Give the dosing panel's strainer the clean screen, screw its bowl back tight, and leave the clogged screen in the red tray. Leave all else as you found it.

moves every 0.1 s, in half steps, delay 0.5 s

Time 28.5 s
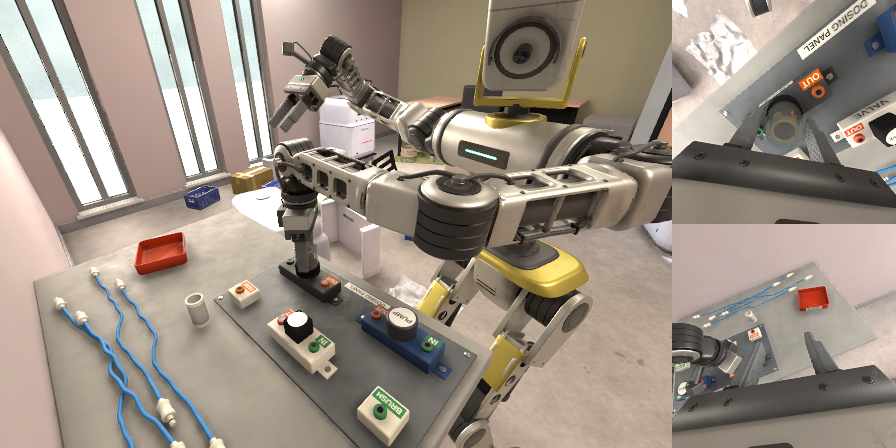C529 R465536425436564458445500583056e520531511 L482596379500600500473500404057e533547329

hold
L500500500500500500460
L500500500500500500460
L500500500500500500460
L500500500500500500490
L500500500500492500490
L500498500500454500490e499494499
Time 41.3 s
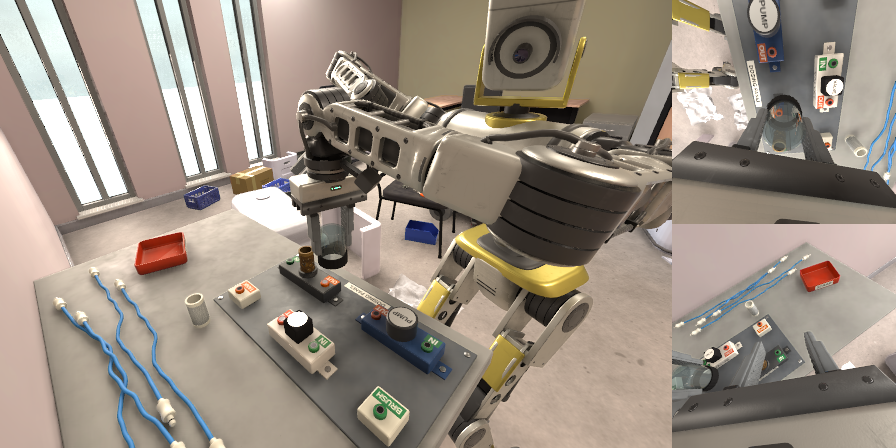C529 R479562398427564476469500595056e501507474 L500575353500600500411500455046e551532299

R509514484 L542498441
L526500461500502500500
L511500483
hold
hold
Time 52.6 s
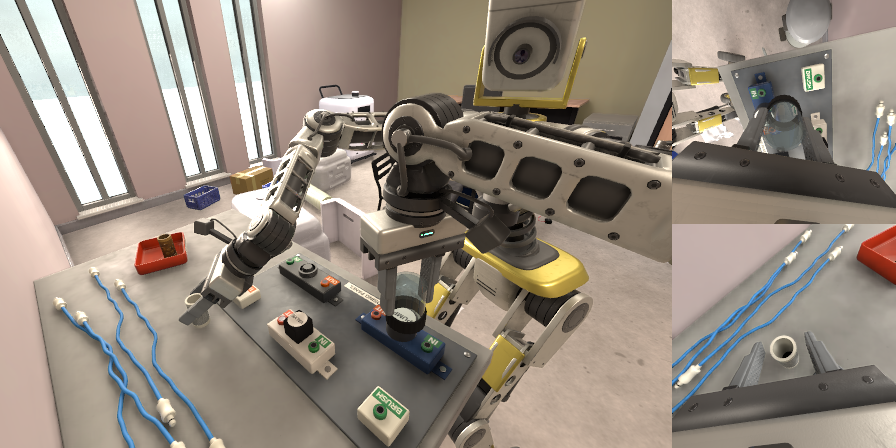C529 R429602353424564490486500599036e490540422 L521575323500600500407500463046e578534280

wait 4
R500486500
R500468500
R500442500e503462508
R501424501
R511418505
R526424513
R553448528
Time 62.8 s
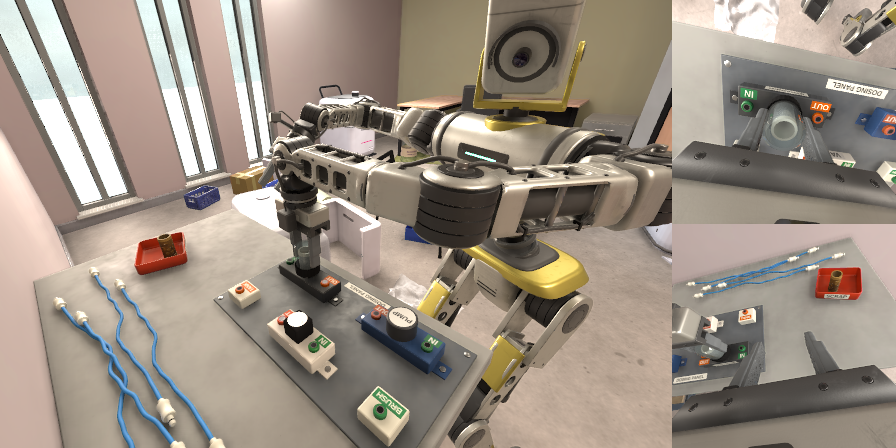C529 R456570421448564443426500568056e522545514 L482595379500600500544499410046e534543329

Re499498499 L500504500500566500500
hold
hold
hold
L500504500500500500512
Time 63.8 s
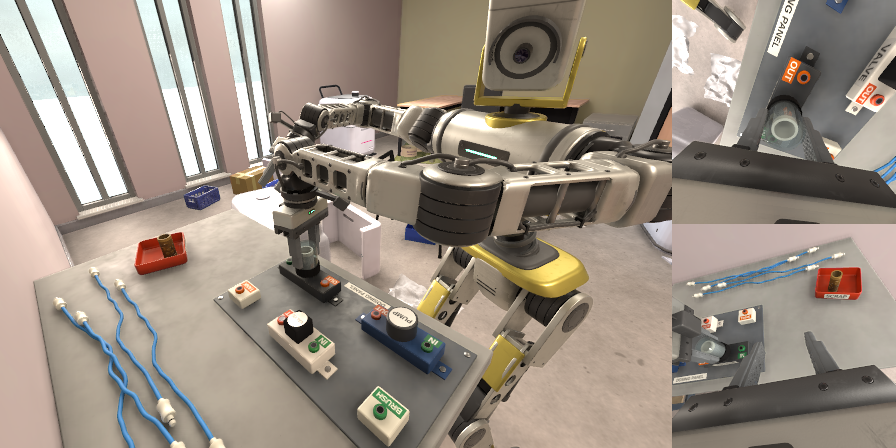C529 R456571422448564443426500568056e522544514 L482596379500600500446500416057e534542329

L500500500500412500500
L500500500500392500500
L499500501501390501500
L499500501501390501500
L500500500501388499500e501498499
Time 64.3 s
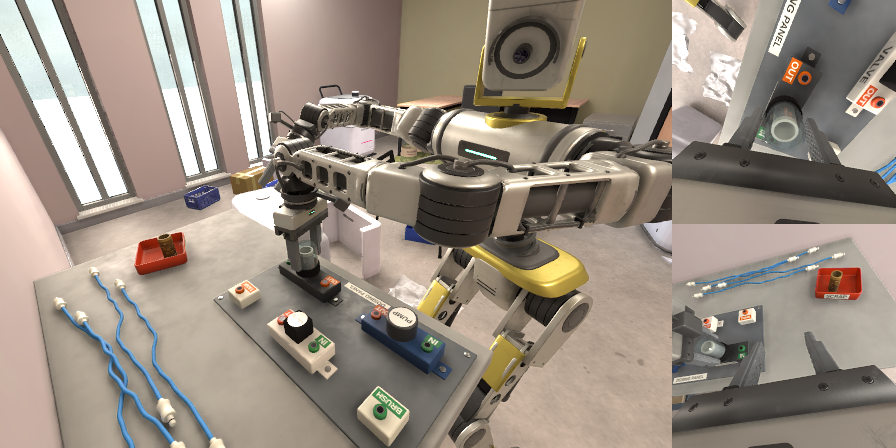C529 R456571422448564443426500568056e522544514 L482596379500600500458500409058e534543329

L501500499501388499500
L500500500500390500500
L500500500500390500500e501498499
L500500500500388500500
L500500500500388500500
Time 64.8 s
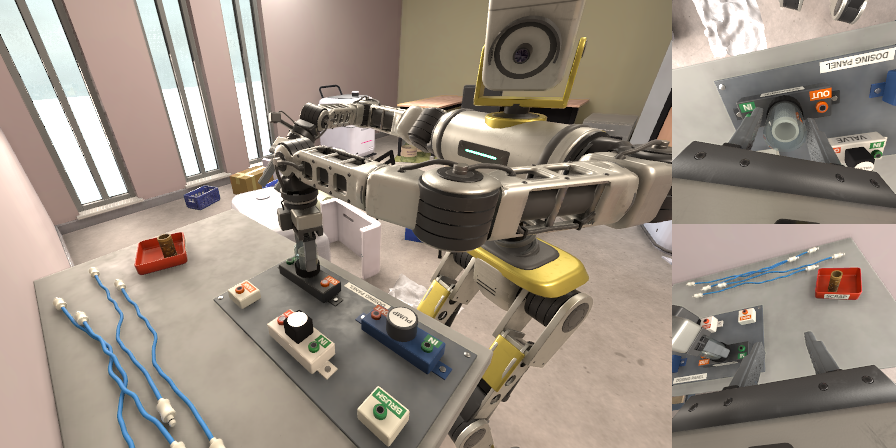C529 R456570421448564443426500568056e522543514 L482596379500600500556500417058e534544329

L500500500500390500500e499492504
L500500500500390500500
L500498500501390499500
L500498500501390499500
L500500500500388500500
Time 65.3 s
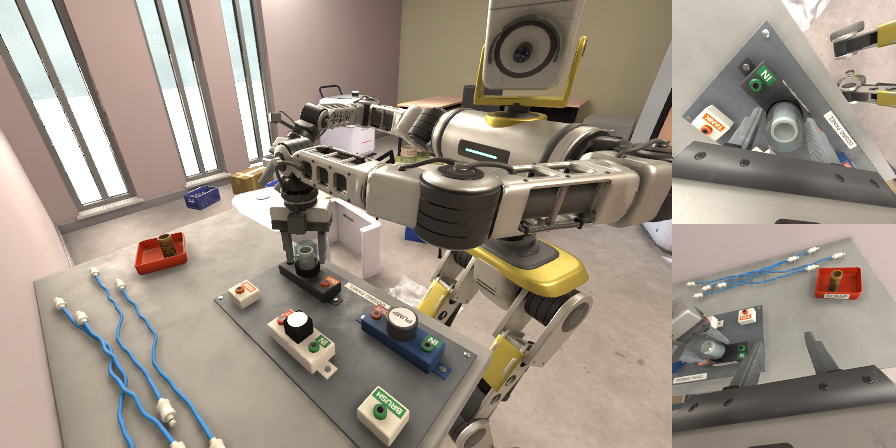C529 R456571422448564443426500568056e522543514 L482596379500600500600500507058e534543329

L501500501500388500500e499492501
L500500500500390500500
L500500500500390500500
L500502500500390500500
L500500500500388500500e503496497
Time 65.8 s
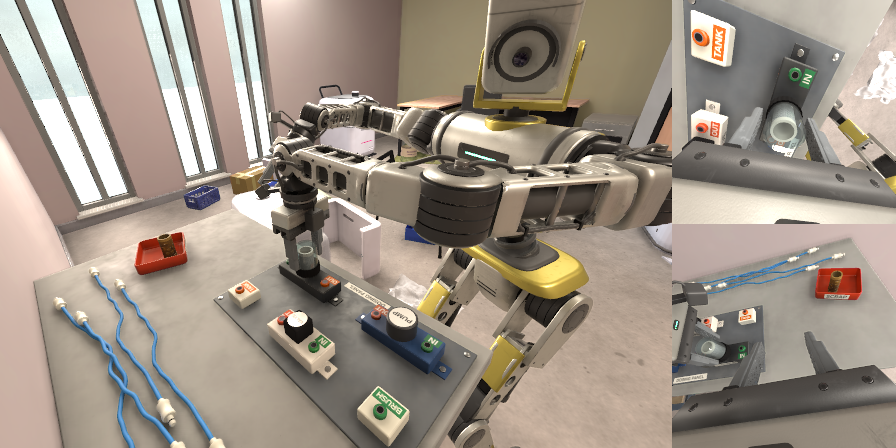C529 R456570421448564443426500568056e522544514 L482596379500600500544500590058e534543329

L500500500501388501500
L500500500501390501500
L500500500500390500500e501492501
L500498500500390500500
L500498500500390500500
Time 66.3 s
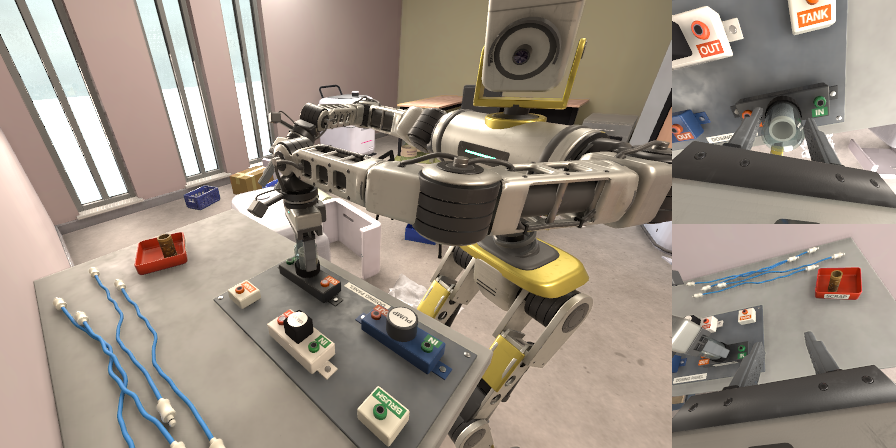C529 R456571422448564443426500568056e522544514 L482596379500600500445500584058e534542329

L500500500503388500500
L500502500501396501500e500496497
L500500500500436500500
L500500500500478500500
L500500500500496500500
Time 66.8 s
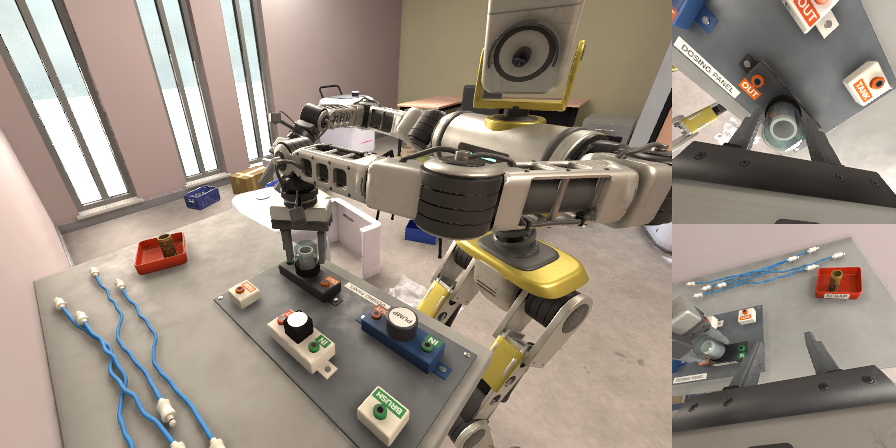C529 R456571422448564443426500568056e522544514 L482596379500600500400500495058e534541329

hold
hold
L500500500500500500460
L500500500500500500460
L500500500500500500460
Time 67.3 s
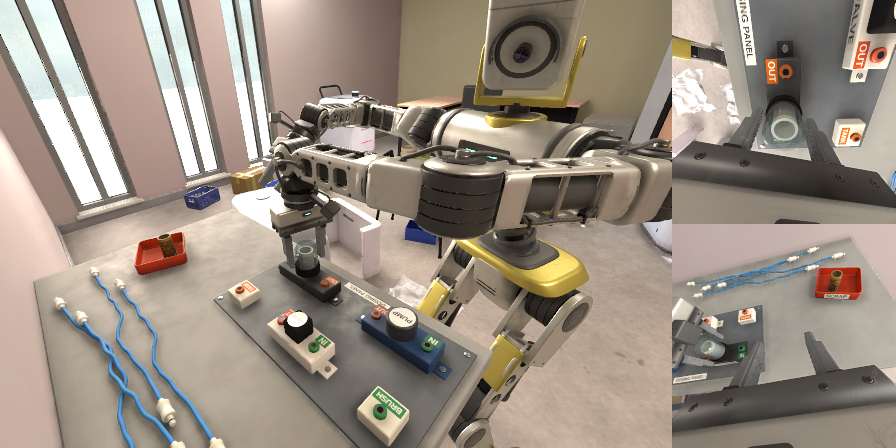C529 R456571422448564443426500568056e522543514 L482596379500600500415500448058e534540329

L500500500500502500490
L500500500500508500490
L500500500500546500490
L500502500500588500500
L500502500500606500500e499502501
L499502499500610500500
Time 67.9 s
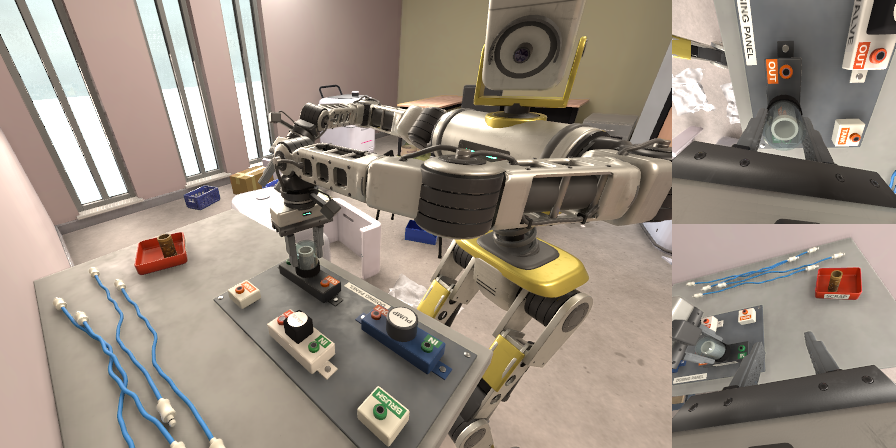C529 R456571422448564443426500568056e522543514 L482596379500600500415500448046e534540329

L499502499500612500500
L499502499499610501500e499500501
L499502499499610501500
L497502500499610501500
L497502500499612501500
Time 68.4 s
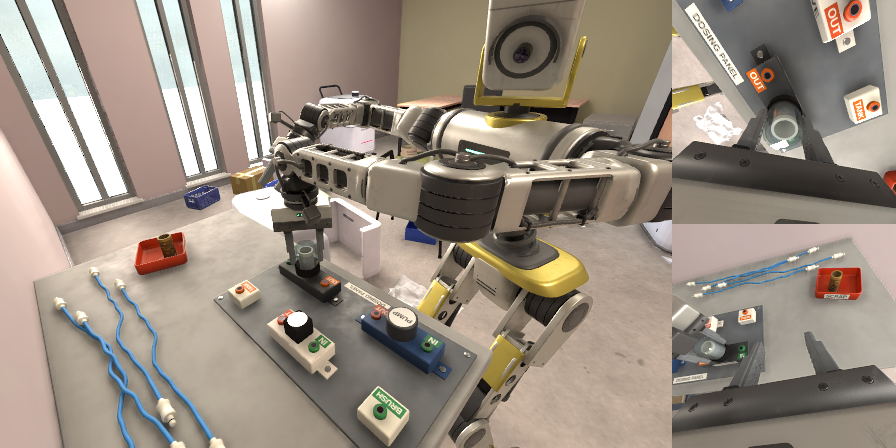C529 R456571422448564443426500568056e522544514 L482596379500600500400500510046e534541329

L497502500499612501500e500502500
L497502500499610501500
L497502500499610501500
L497502500499612501500e500500503
Re499508499 L497502500500612503500
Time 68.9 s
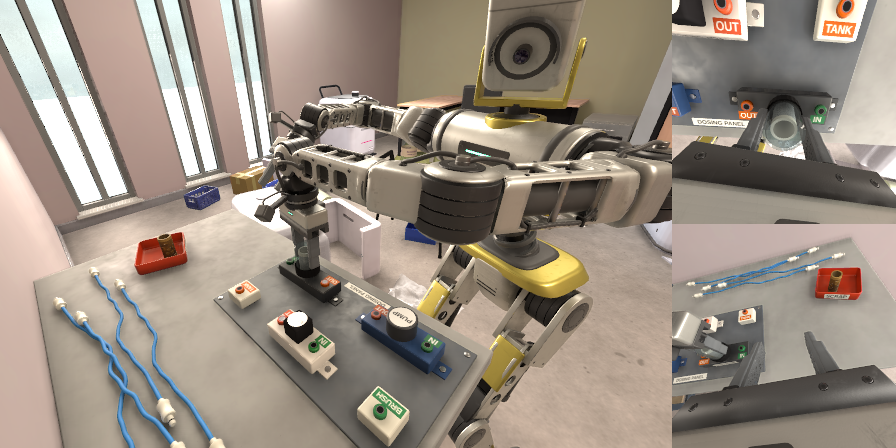C529 R456570421448564443426500568056e522544514 L482596379500600500458500591046e534542329

L496502502500610503500
L497502503500610503500
L497502503500612503500
L497502503501612501500
L497502503501610501500e500498500
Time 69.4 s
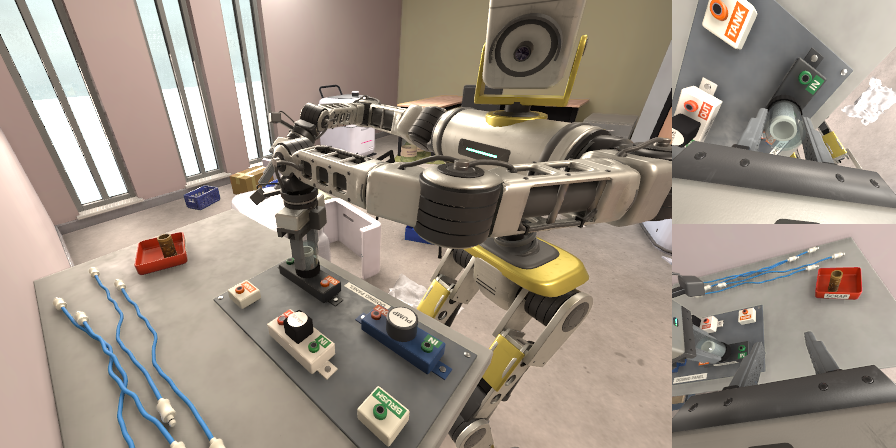C529 R457571422448564443426500568056e522544514 L482596379501600500558500582046e534542329

L499502501501610501500
L499502501501612501500
L500502503501612501500
L500502503501610501500e501500496
L500502503501610501500
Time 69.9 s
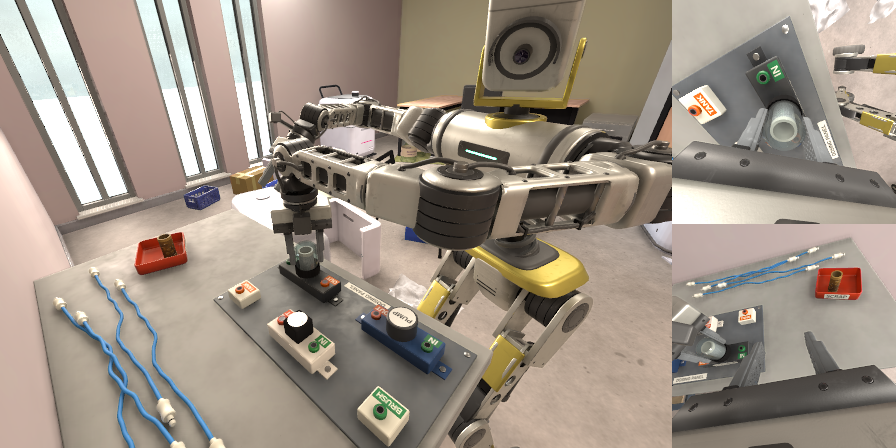C529 R456571421448564443426500568056e522544514 L482596379501600500600499492046e534543329

L500502503500612500500
L500502503500612500500
L501502501500612500500e500498500
L500502500500604500500
L500502500500564500500
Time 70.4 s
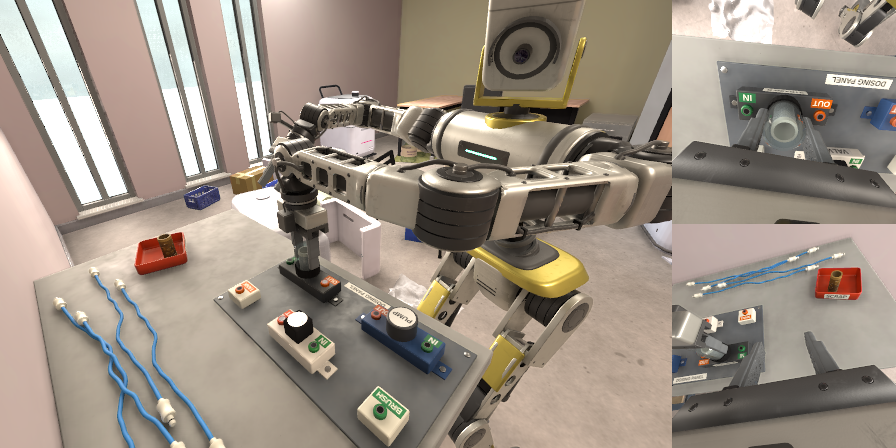C529 R456570421448564443426500568056e522543514 L482596379500600499544500410046e533543329

L500500500500522500500
hold
hold
L500500500500500500512
hold
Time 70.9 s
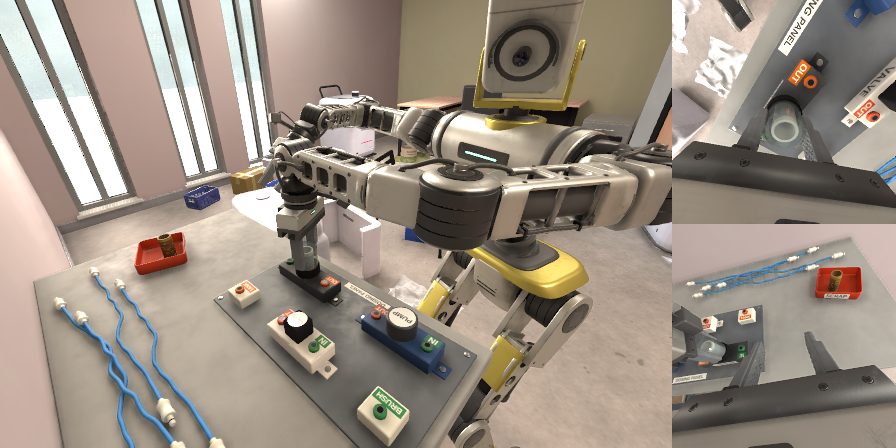C529 R456571422448564443426500568056e522544514 L482596379500600500449500414046e534544329

hold
hold
L500500500500492500500
L500500500500454500500
L500500500500412500500
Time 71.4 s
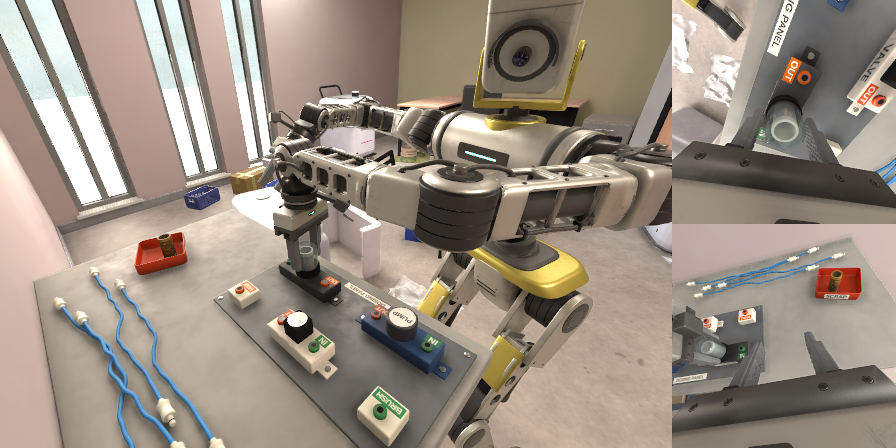C529 R456571421448564443426500568056e522544514 L482596379500600500446500416058e534544329

L500500500500394500500e501498499
L500502500500390500500
L500502500500388500500e501498499
L500500500501388499500
L500498500500390500500e503496497
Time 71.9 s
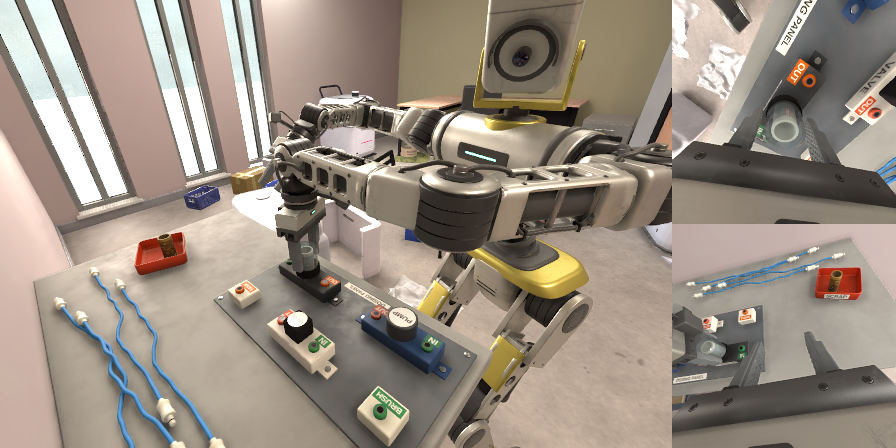C529 R456571421448564443426500568056e522544514 L482596379500600500477500403058e534544329

L500500500500390500500
L500500500500390500500e503496497
L500500500500390500500
L500500500500388500500
L500500500500388500500e501498499
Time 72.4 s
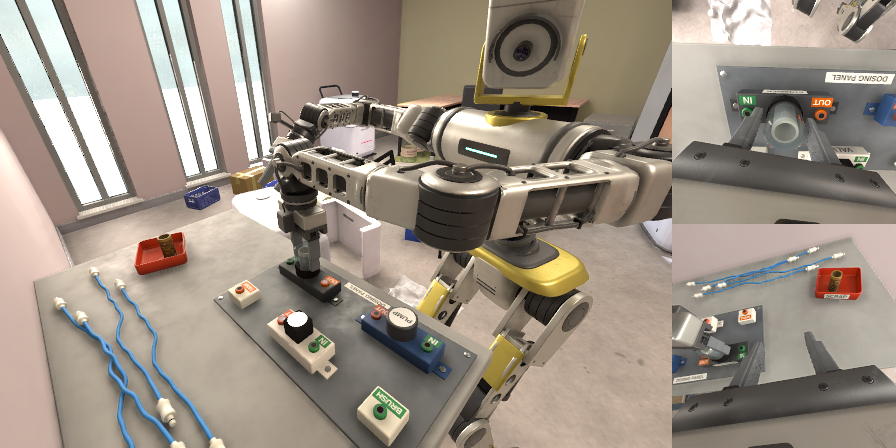C529 R456571421448564443426500568056e522543514 L482596379500600500579500439058e533544329

L500500500500390500500
L500500500500390500500e501494501
Re499508499 L500500500500390500500
L500498500500388500500
L501498501501388501500
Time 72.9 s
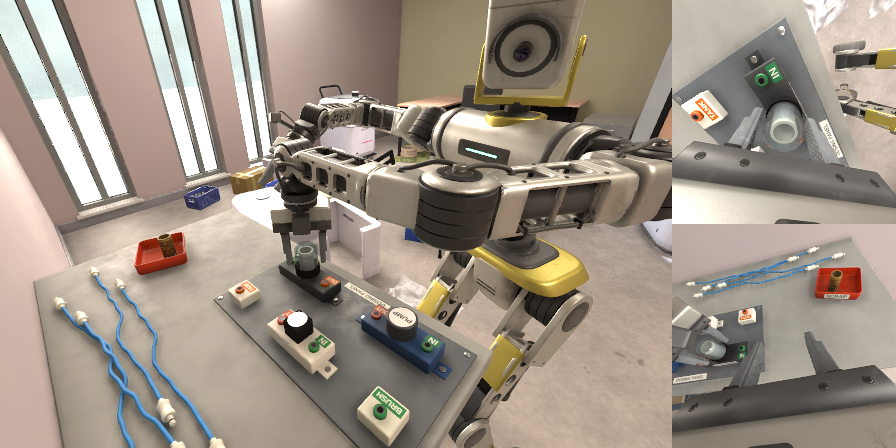C529 R456570422448564443426500568056e522543514 L482596379500600500596500528058e534543329

L501504501503390500500
L499500499500390500500
L499500499500390500500e499492504
Re499500499 L500500500500390500500
L500498500500388500500
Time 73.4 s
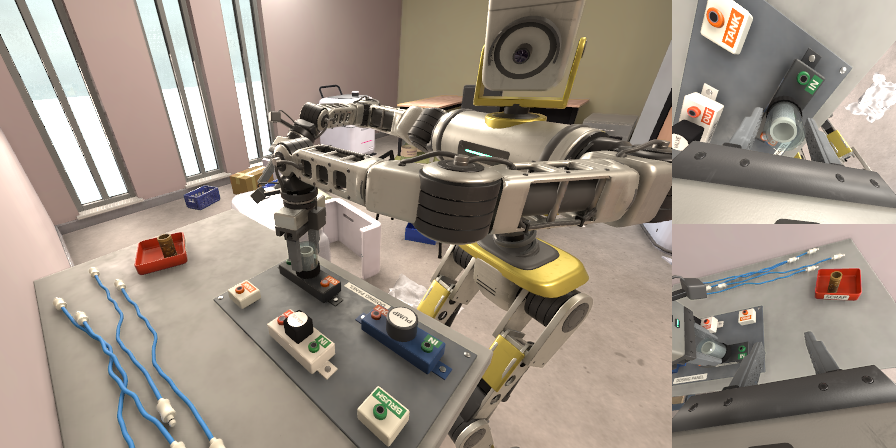C529 R456570421448564443426500568056e522544514 L482596379500600500525500597058e534542329

L500498500500388500500
L501502501503390500500
L500500500501390501500
L500500500500390500500
L500500500500390500500
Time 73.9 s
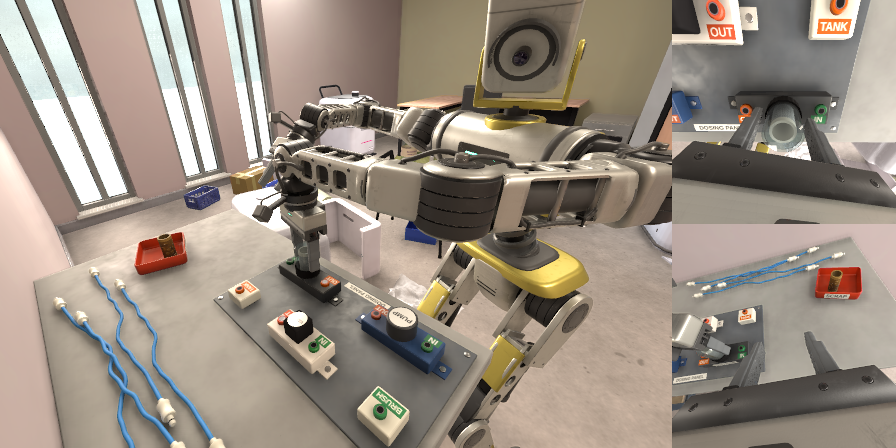C529 R456570421448564443426500568056e522544514 L481596379500600500429500570058e534540329

L500500500500396500500e501496499
L500500500500434500500
hold
L500502500
L500500500500500500500
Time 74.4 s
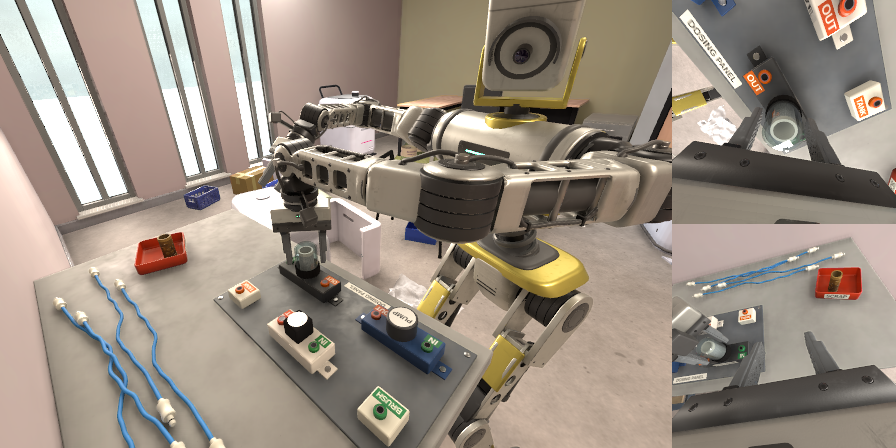C529 R456571422448564443426500568056e522544514 L482596379500600500403500475058e534541329

L500500500
L500500500500500500460
L500500500500500500460
L500500500500500500460
L500500500500500500490
L500500500500508500490
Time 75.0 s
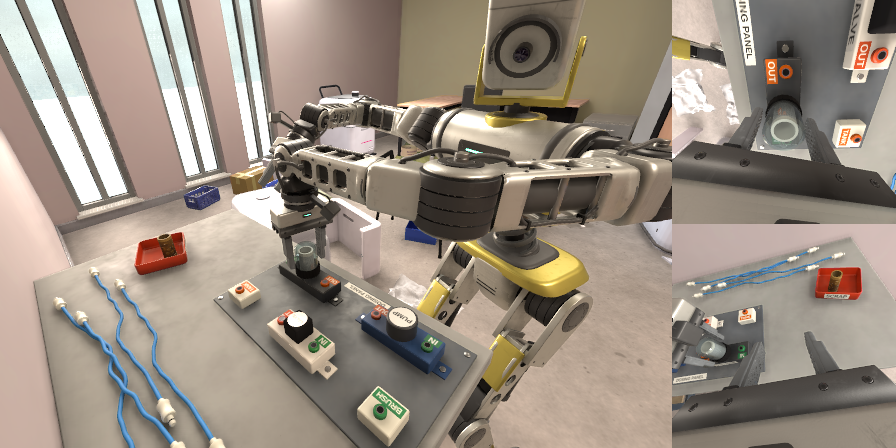C529 R456571422448564443426500568056e522543514 L482596379500600500415500448058e534541329

L500500500500546500490
L500500500500588500500e500500500
L500500500500608500500
L499500499500610500500
L499500499500610500500
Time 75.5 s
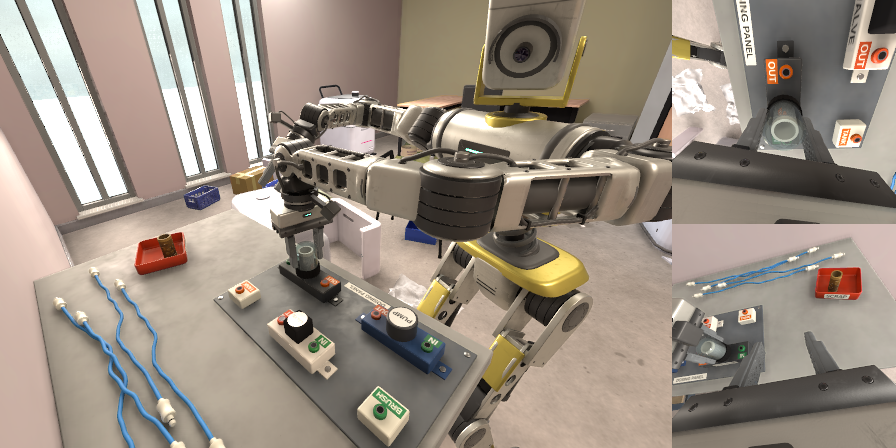C529 R456571422448564443426500568056e522543514 L482596379500600500414500450046e534541329

L499500499500610500500e501498499
L499500499500610500500
L499500499500610500500
L497500500499612501500
L497500500499612501500e499496504
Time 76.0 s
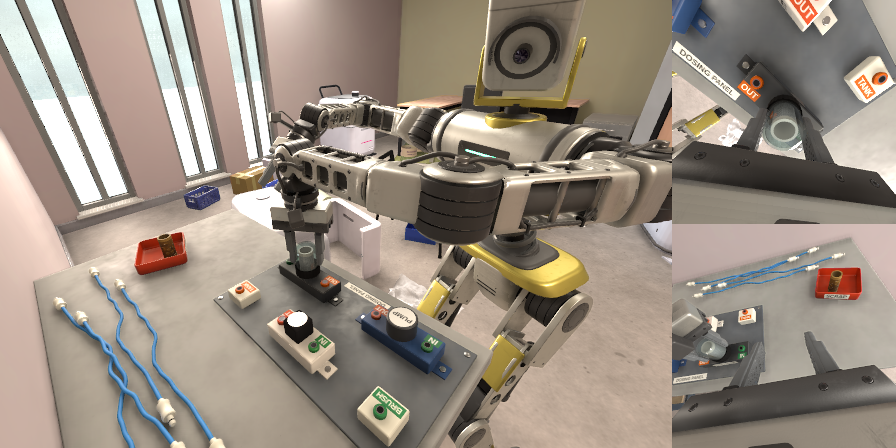C529 R456570422448564443426500568056e522544514 L482596379500600500408500540046e534542329

L497500500499610501500
L497500500499610501500
L497500500499612501500
L496500502499612501500e499498504
L496500502499610501500
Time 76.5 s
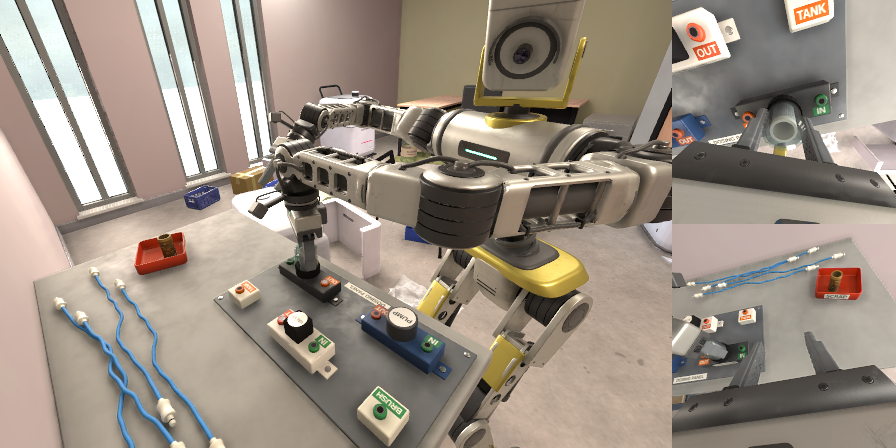C529 R456571421448564443426500567056e522544514 L482597379500600500489500599046e534542329

L497500503499610501500
L497500503500610503500e499500499
Re500492500 L497500503500612503500
L497500503500612503500
L497500503501610501500e501502499
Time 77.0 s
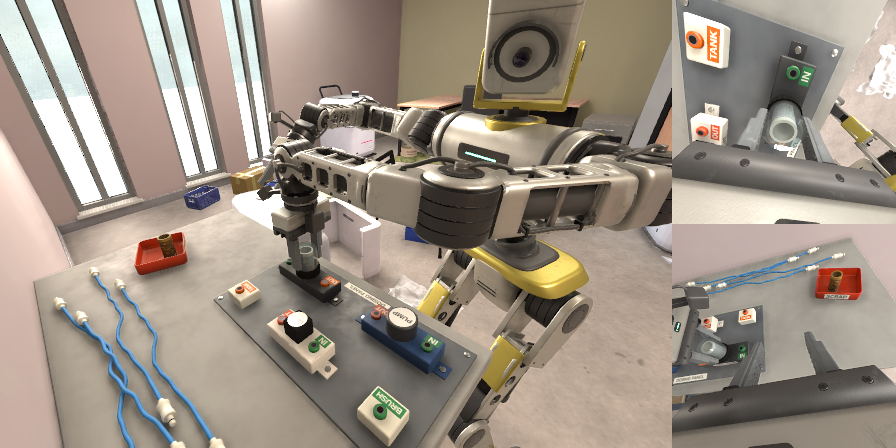C529 R456570421448564443426500568056e522545514 L482597379501600500580499560046e534543329

L500500503501610501500
L500500503501612501500
L500500503501612501500e499496501
Re499500499 L500500503501612501500
L500500503501610501500
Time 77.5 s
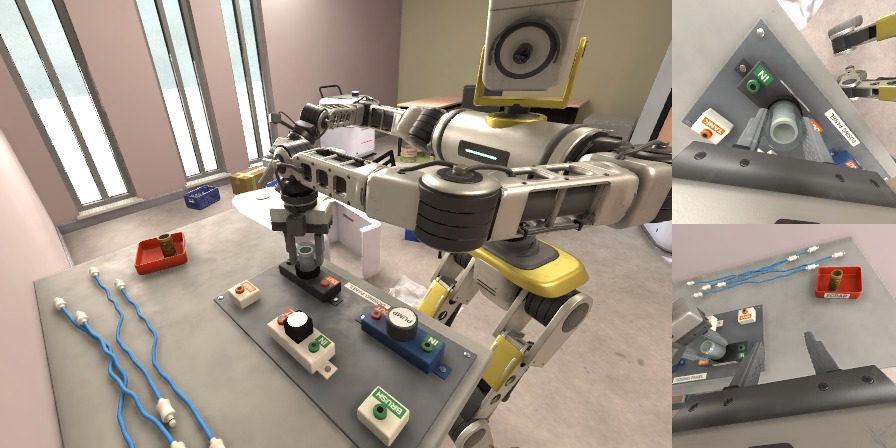C529 R456571422448564443426500568056e522544514 L482597378501600500592499462046e534544329

L501500501501610501500
L501500501500612500500
L501500501500604500500
L500500500500564500500
L500500500500522500500
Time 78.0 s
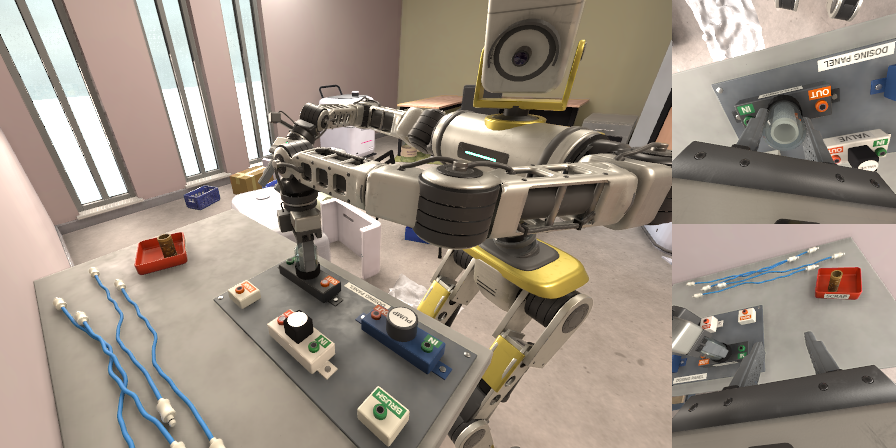C529 R456570421448564443426500567056e522544514 L482597379500600500514500401046e534543329

L500500500500504500500
hold
hold
L500500500500500500511
hold
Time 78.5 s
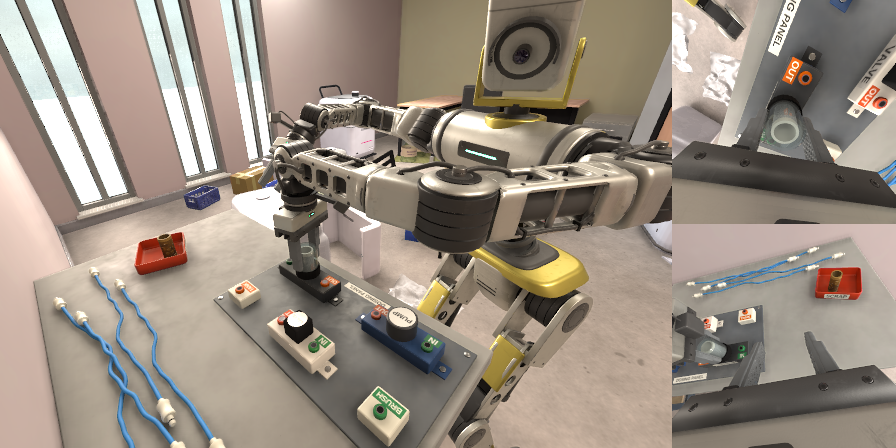C529 R456571422448564443426500568056e522544514 L482597379500600500446500416046e533544329

hold
hold
L500500500500492500500
L500500500500454500500
L500500500500412500500e503498497
L500500500501392501500
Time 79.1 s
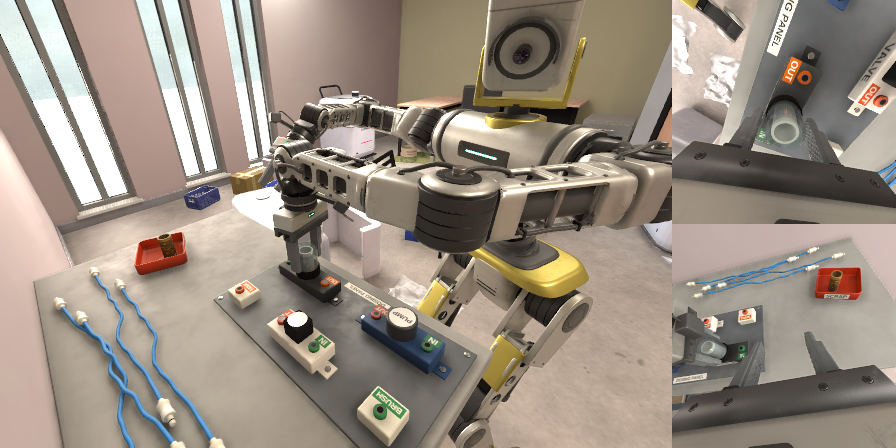C529 R456571422448564443426500568056e522544514 L482597379500600500446500416057e533545329

L500500500500390500500e503496497
L500500500501390499500
L500500500500390500500
L500500500500388500500e501498499
L500500500500388500500
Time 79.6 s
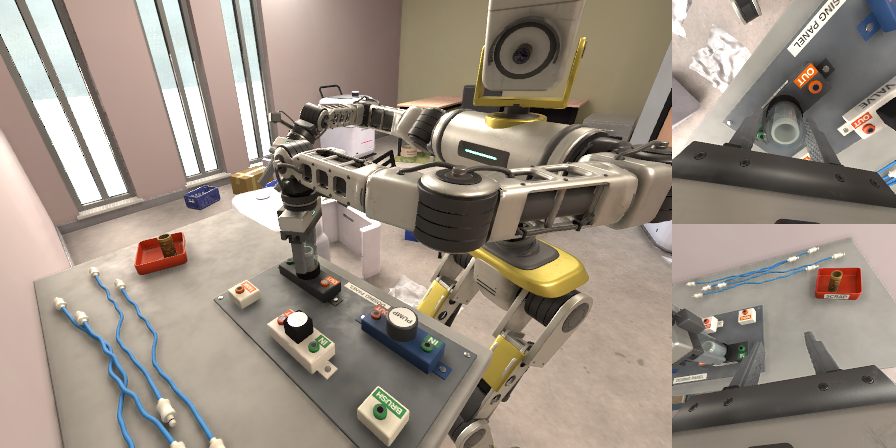C529 R456571422448564443426500568056e522544514 L482597379500600500497500400057e534544329

L500500500500390500500e501496499
L500500500500390500500
L500500500500390500500
L500500500500396500500e501498499
Re499504499 L500500500500436500500
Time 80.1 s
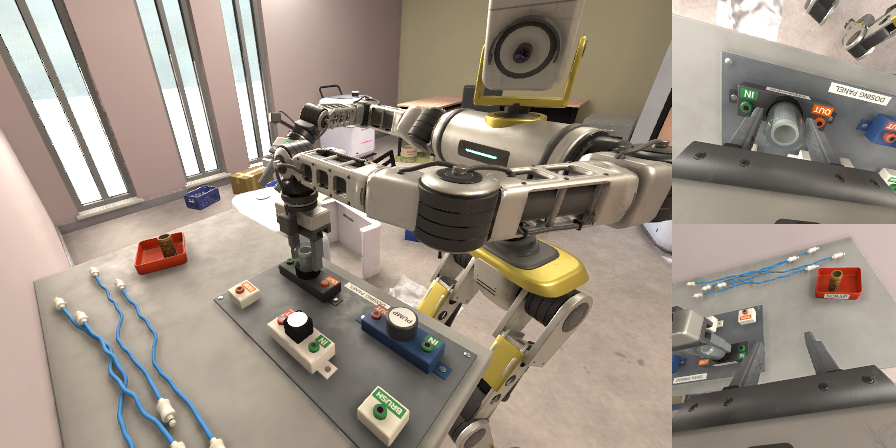C529 R456571422448564443426500568056e522544514 L482597379500600500585500447057e534544329

L500500500500478500500e501498499
hold
hold
R500502500
hold
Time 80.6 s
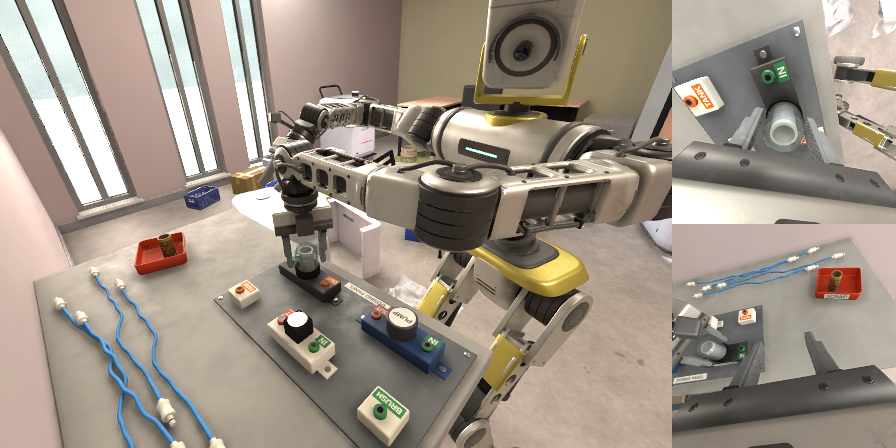C529 R456571421448564443426500568056e522543514 L482597379500600500594500533057e533544329

L500500500500500500460
L500500500500500500460
L500500500500500500460
L500500500500500500490
L500500500500524500490
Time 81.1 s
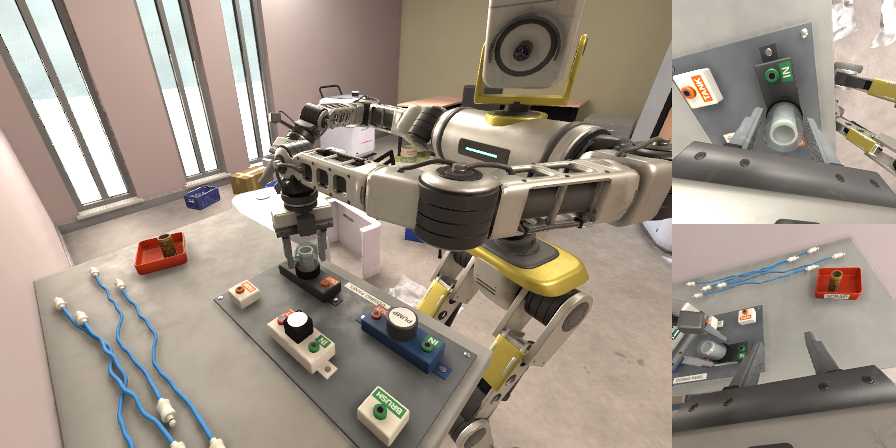C529 R456571421448564443426500568056e522543514 L482597379500600500594500534057e534544329

L500500500500568500490
L500500500500598500500
L499500499500608500500e500498500
L499500499500610500500
L499500499500610500500
L499500499500598500500
